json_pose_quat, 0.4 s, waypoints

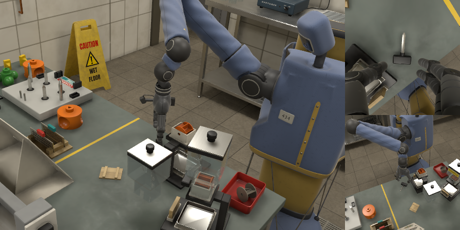R 520 -453 80, -1 -1 -100, -82 -57 1, 70, tips 0 -47 176, 15 46 178, -15 46 178. Base. Camera 1635 218 975, -74 -41 -53, -53 85 8
{"arm": {"position": [0.520, -0.453, 0.080], "rotation": [0.005, 0.885, -0.465, 0.000], "gripper": 0.070, "thumb": [0.000, -0.047, 0.176], "index": [0.015, 0.046, 0.178], "middle": [-0.015, 0.046, 0.178]}, "base": [0.000, 0.000, 0.000]}

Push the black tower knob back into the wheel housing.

{"arm": {"position": [0.520, -0.450, 0.024], "rotation": [0.005, 0.883, -0.470, -0.001]}}
